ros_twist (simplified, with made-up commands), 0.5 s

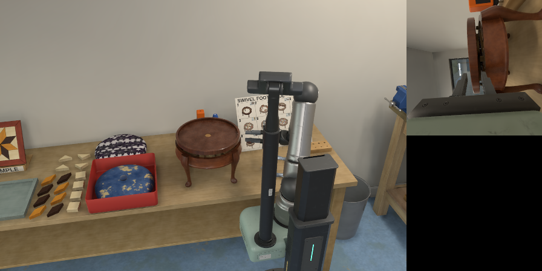R 426 96 220, 30 96 0, 1 0 -100, 31. Base. Camera -1094 515 1224, 84 -11 -53, -16 -99 -5

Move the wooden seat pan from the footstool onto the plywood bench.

twist: {linear: {x: 0.019, y: 0.059, z: 0.004}, angular: {x: 0.00, y: 0.00, z: 0.00}}
gripper: {position: 0.031}
cmd_vel: {linear: {x: 0.000, y: 0.000}, angular: {z: 0.000}}
